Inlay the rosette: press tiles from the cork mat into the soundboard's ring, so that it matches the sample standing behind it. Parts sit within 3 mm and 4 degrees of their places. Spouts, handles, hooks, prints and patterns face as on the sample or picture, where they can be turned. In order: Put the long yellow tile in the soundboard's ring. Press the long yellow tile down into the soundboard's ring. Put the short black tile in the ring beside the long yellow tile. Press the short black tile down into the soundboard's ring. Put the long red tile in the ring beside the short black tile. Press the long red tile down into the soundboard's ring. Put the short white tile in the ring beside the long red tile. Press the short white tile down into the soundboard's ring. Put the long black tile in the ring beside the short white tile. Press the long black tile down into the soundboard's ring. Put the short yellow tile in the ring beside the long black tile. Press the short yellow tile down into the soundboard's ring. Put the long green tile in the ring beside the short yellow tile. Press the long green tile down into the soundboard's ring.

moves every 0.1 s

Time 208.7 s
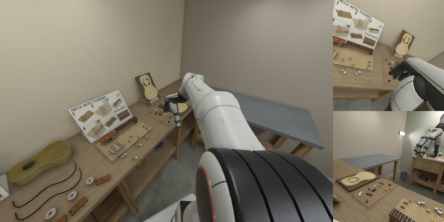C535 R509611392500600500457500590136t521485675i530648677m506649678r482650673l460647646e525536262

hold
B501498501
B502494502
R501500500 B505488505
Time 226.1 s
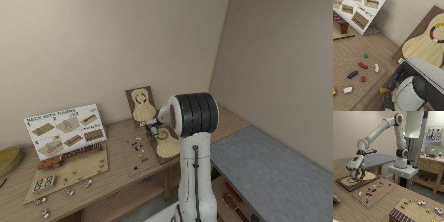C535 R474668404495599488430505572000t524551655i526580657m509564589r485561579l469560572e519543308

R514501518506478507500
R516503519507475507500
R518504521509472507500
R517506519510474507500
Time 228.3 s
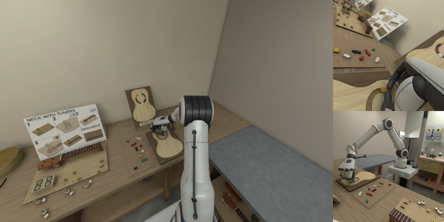C535 R483676417484599503407484532000t524552655i526580657m509564589r485561579l469560572e526555328

R502499499499503492500
R501500499498501489500
R500501500497500488500
R499501500
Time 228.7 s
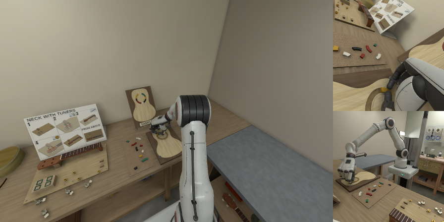C535 R484676417499600499406499534000t524552655i526581658m509564589r485561579l469560572e523554326

R498500500t501506497i502492496
R499500500501499500500t500502499i501497499
Rt499500500i500501500
R500499499t499499500i499502500
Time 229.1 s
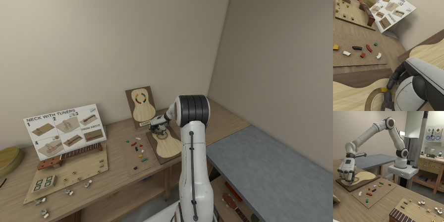C535 R483676417499600500406499534000t524552655i526581658m509564589r485561579l469560572e522554326

Rt499498500i499503500
Rt500497500i499504500
Rt500495500i499506500m500499504r500499502l500499502
Rm500499508r501495505l501496504
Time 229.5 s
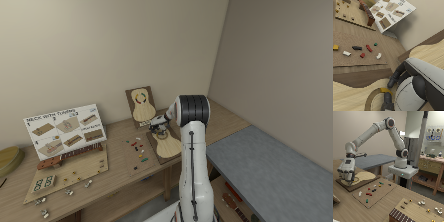C535 R483676417499600500406499534006t524548655i525587658m509563592r486560580l468559573e522554326

Ri500502499m500499508r500497508l500498506
Rm500500509r500499505l502497505
Rm500500503r500500504l501499507
Rm500500503r500500503l501499506
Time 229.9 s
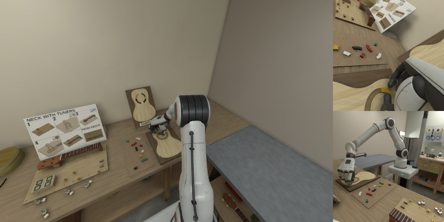C535 R483676417499600500406499534008t524546655i525588657m509562600r486557588l470555581e522554326

Rm500500503r500500503l500501504
Rm500499505r500500503l501500502
Rm500500503r500500503
R500498500m500500502r500500503
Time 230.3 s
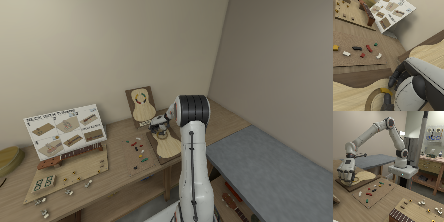C535 R483676417499600500406499534007t524546655i525588657m509561605r486557592l470555584e522554326

R500495500
R501491498r500500502
R506492494499500498500r500500501
R511495490498500496500
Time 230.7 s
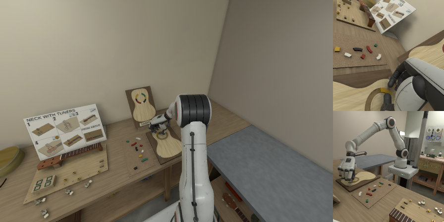C535 R485673416501600499406501533007t524546655i525588657m509562605r486557594l470555584e522552324

R511499489498500495500
R509501491499500496500
R505504495
R502508498
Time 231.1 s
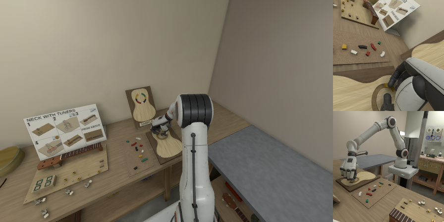C535 R488675413505600498406506534007t524546655i525588657m509562605r486557594l470555584e523551323

R501511499499500499500
R501512499
R501514498
R502516497500500499500i499503504
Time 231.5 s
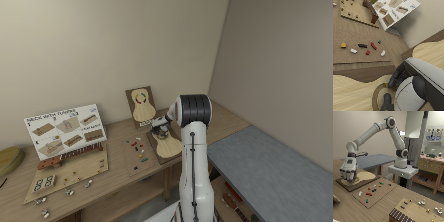C535 R487677414505600498406505534005t524546655i526583652m509562605r486557594l470555584e522552325

Ri498505506
Ri498506508
Ri498508509
Ri497509509
R503513497i497510509
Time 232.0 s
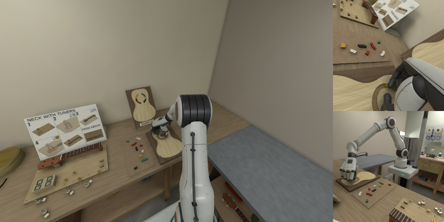C535 R487676414504600499406504534005t524546655i526583653m509562605r486557594l470555584e523552325

R502505497i497511510
R503495498i497512510
R504492505
R505492512i498510505
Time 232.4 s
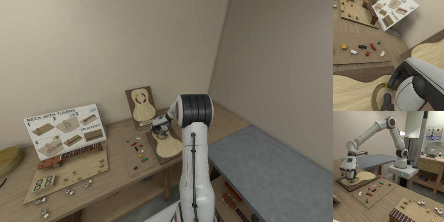C535 R489674414505600498406505534009t524546655i524591661m509562605r486557594l470555584e523551323

R505498512i499504501
R503503507i500499498
R501511502i501494495
R501517500i502493495
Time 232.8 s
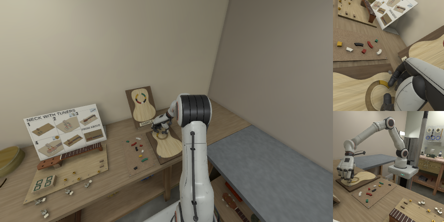C535 R490674418505600498406506534010t524546655i524592659m509562605r486557594l470555584e523554326

R502519498i501494497
R503517497
R504516496
Rt501500500i500499504
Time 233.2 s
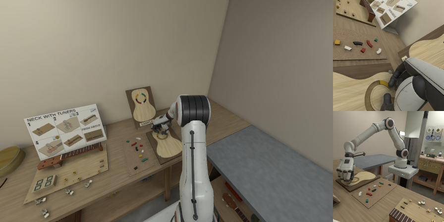C535 R489676419504600498406504534007t524546655i526587653m509562605r486557594l470555584e523555328

Ri499499505
Ri499499506
R505513495
R505502496i499500507
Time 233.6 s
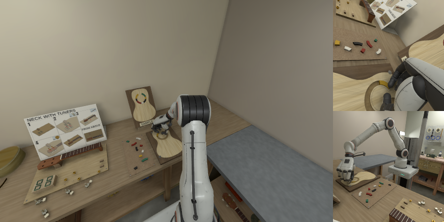C535 R489676419504600498406504534006t525546655i525586655m509562605r486557594l470555584e523554328

R504492495499501497500
R500488492498508497500i499501505
R495488488497516497500i500501501
R491491485498523497500i500500497
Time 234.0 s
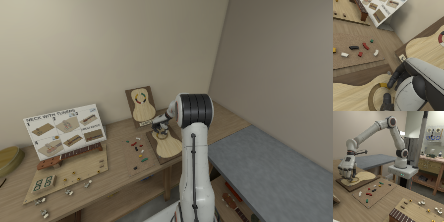C535 R488672415506600494414509550007t525546655i525587661m509562605r486557594l470555584e522550321

R490493482498527497500
R490495482498526497500i500500497
R491496484499523497500
R492497486500521497500
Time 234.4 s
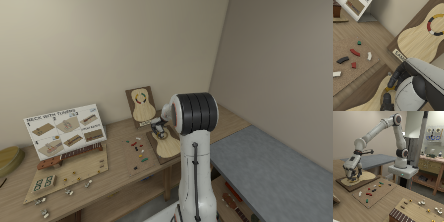C535 R484670408507599488438513578007t525546655i525587657m509562605r486557594l470555584e519544310

R493498487500519497500
R494498487500517497500
R494499488499516498500
R494498489499516498500
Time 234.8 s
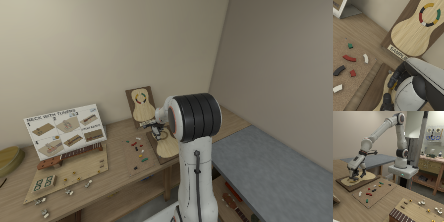C535 R482670403506599486461516591007t525546655i525587657m509562605r486557594l470555584e517541303

R495499490500516498500
R494499489500516498500
R494499488500516497500
R494499488500517497500
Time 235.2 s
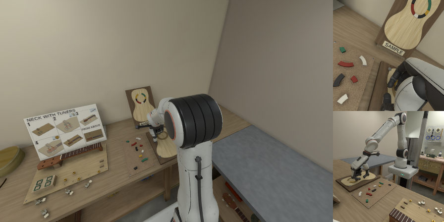C535 R479669398506599484485516598007t525546655i525587657m509562605r486557594l470555584e516540299

R494499487500519497500
R493499486500521497500
R492499484500524496500
R490500481500530496500
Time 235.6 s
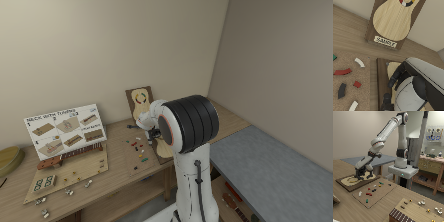C535 R475669391504599483520516597007t525546655i525587657m509562605r486557594l470555584e513539296

R488500477501535495500
R487501474501538494500
R486501473501540494500
R486502472501542494500
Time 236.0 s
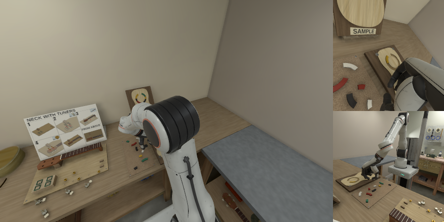C535 R470669381501599486571509570007t525546655i525587657m509562605r486557594l470555584e505542298

R486502471501542494500
R485503470501542495500
R485504471501541496500
R485504470501542496500
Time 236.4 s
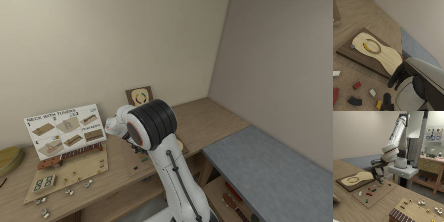C535 R463670369500600490599501515007t525546655i525587657m509562605r486557594l470555584e494547304

R485504469501542496500
R485505470501542497500
R485506470502542498500
R485506470502543499500
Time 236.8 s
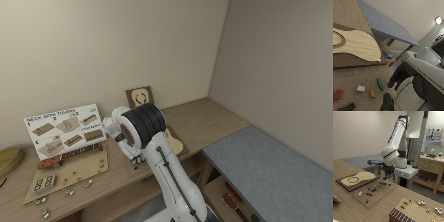C535 R457673357501600496589497454007t525546655i525587657m509562605r486557594l470555584e487553309

R486507471502540499500
R489508476502532500500
R493508483502522502500
R497505491501512502500
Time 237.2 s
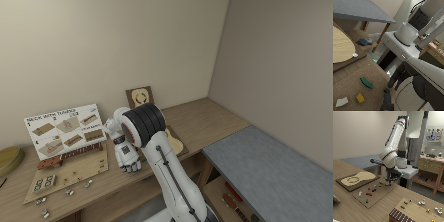C535 R453676349502600501562500422007t525546655i525587657m509562605r486557594l470555584e487554311

R499501496499504502500
hold
hold
R502502496500501501500
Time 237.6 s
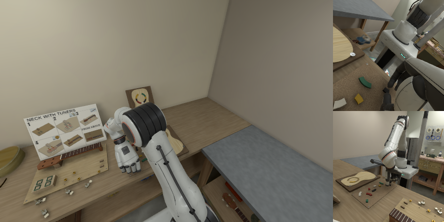C535 R452676348501600500561500421007t525546655i525587657m509562605r486557594l470555584e487554311

R503505493
R503506494
R501505497t500503500i501497500
R501504499t500505500i501495500
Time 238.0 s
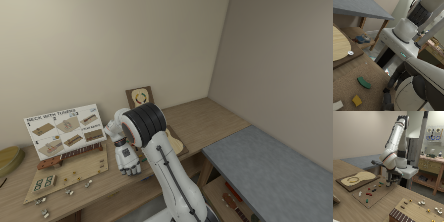C535 R453679346500600501561500421005t525547655i525585657m509562605r486557594l470555584e487554311

Ri501495500
Rt499504500i500495500
Rt499503500i500495500
Rt500503500i500495500
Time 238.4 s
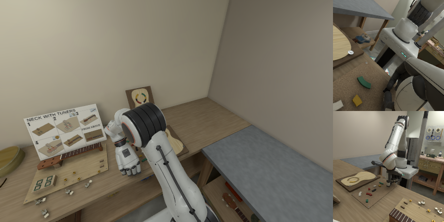C535 R453679346500600500561500421000t524551655i526580658m509562605r486557594l470555584e487554311

R501500499t500500499i500498499
Rt501504497i501495497m500500497r500500497l500501498
R501500499t502508495i502492495m500499495r500500496l501500496
R501496500t502509495r500500496l501501496
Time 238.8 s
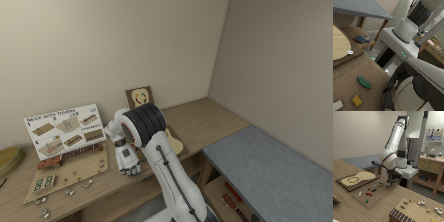C535 R453679346500600500561500421000t524551655i526579657m509561601r486557591l470556581e487554311

R501493500t502510495i502491495m500500495r500500496l501501496
R501490500m500500495r500500496l501501496
R502489499r500501496
R501492499m500500496r500501496l500501497
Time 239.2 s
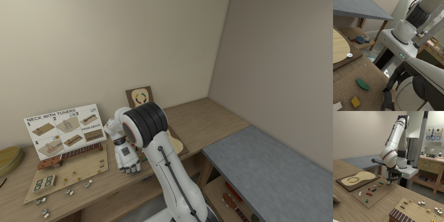C535 R453676346500600501561501421000t524551655i527579657m509561596r486557586l471557577e488553310

Rm500500496r499501496l500501497
R501499500
Rm500501496r499501497l500501497
hold
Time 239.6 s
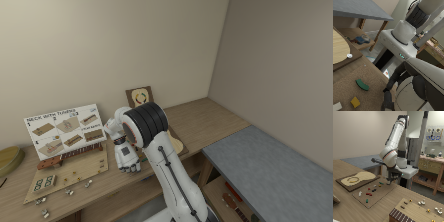C535 R453675346500600500561500421000t524551655i527579657m509562591r486558582l469558574e489552309

R501499499500501500500
R504496504499497500500m500502498r500502498l500501499
R508491512499490501500
R514488524499481502500
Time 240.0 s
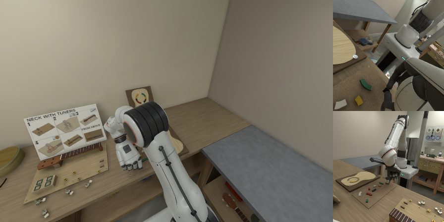C535 R455673350499600499568500427000t524551655i527579657m509564589r486560580l469560572e489552310

R522488537499471503500
R527490546499465504500
R528492549500463504500
R528495549501462504500
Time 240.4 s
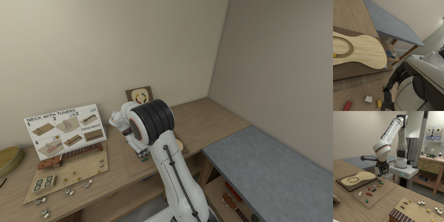C535 R465669369493600495595505470000t524551655i527579657m509564589r486560580l469560572e493551310

R528497548501461504500
R528498548502462504500
R528499548503463505500
R528502549504462506500
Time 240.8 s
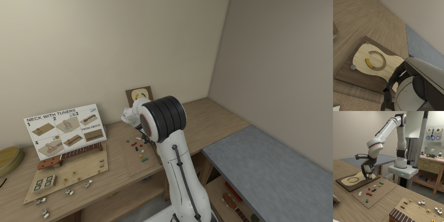C535 R476669390489599490596513526000t524551655i527579657m509564589r486560580l469560572e500547309

R527504547504463506500
R524506541504468505500
R517509529504477504500
R510508515504488503500
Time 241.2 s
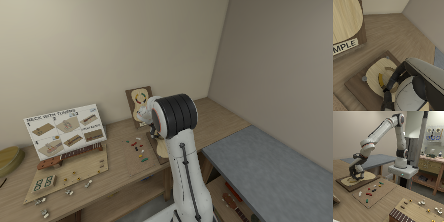C535 R484673406486598488575518563000t524551655i527579657m509564589r486560580l469560572e507546310

R504503505503496501500
R501499500502499500500
hold
hold
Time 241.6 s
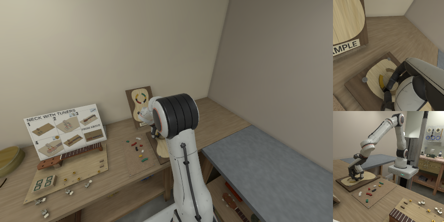C535 R485673406486598489574518565000t524551655i527579657m509564589r486560580l469560572e508546310

R501503499
R501506499500501500500
R501506500500504500500
R500503501501507500500
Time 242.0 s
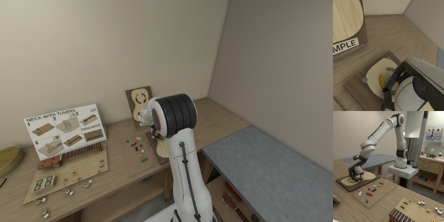C535 R485676407486598490576517562000t524551655i527579657m509564589r486560580l469560572e507547312

R501501502501506500500
R503500503500504500500
R503500502502502497500
R502500501504501493500
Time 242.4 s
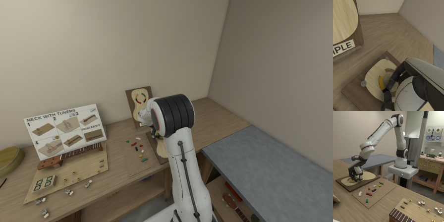C535 R485676408488599493580514558000t524550655i527579657m509564589r486560580l469560572e506548313

R500500499506501490500
R499501499506500490500
R498501499504500494500
R498500498501500498500t501508497i500494497r500501500
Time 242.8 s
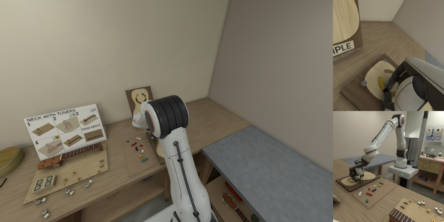C535 R485676408499600500581501558000t524550655i527579657m509564589r486560580l469560572e502549313

Rt500503499i500498499
Rt500499500i501500500r500499500
Rt501498500i501501500r500499500
R500499499t500497500i500502500
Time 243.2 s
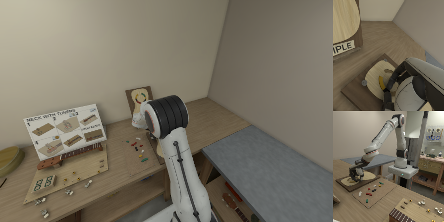C535 R485676408499600499581501558001t525549655i527580657m509564589r486560580l469560572e502549313

Rt500496500i499503500
Rt500495500i499507500m500499503r500500502l500499502
Rt500498500m500499508r500497504
Ri499504500m500499508r500498508l501497507
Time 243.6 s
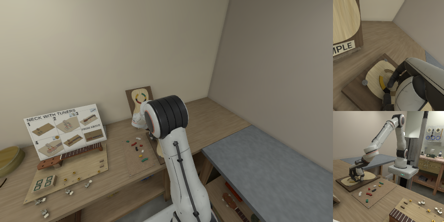C535 R485676408499600499581501558008t524545655i526587657m509563594r486558583l469559574e502549313

Rt500501500m499500509l501498504
Rm499500508r500500504l501498507
Rm500500503r500500503l501499506
Rm500500503r500500503
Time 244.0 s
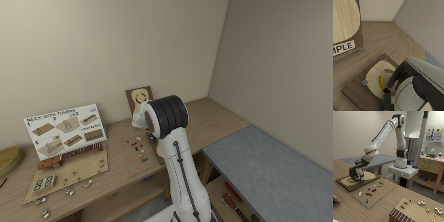C535 R485676408499600499581501558008t524546655i525587657m509563602r486557589l470556583e502549313

Rm500500503r500500503
Rm500500503r500500503l500500501
Rm500500502r500500503
R500495499
